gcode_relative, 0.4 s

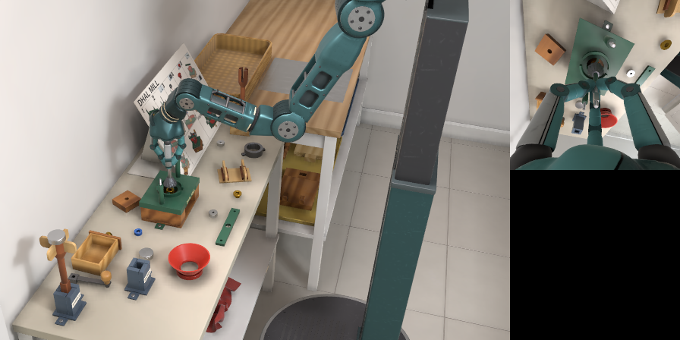R 540 80 164, 0 0 -100, -99 16 0, 3, tips 0 -8 152, 9 5 152, -9 5 152. Base. Camera -31 1494 1229, 18 -79 -58, -97 -25 4

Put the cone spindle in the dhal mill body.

G91 G1 X0.4 Y0.3 Z-8.1 A0.0 B0.0 C-0.5 S18.2
